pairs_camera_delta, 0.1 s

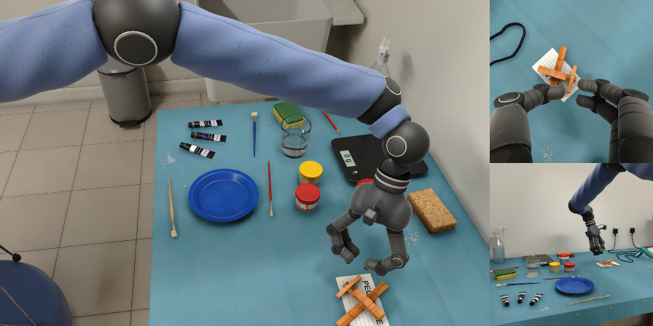R 227 198 851, -19 88 43, -78 -40 48, 18, tips 0 -21 159, 15 19 160, -15 19 160. Camera 817, -1 -71 -71

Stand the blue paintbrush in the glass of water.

position x=-15 y=-47 z=-2 rotation rx=+0.7 ry=-1.3 rz=-2.7 grip=-1 thumb thumb_x=+0 thumb_y=+1 thumb_z=+0 index index_x=+0 index_y=+0 index_z=+0 middle middle_x=+0 middle_y=+0 middle_z=+0
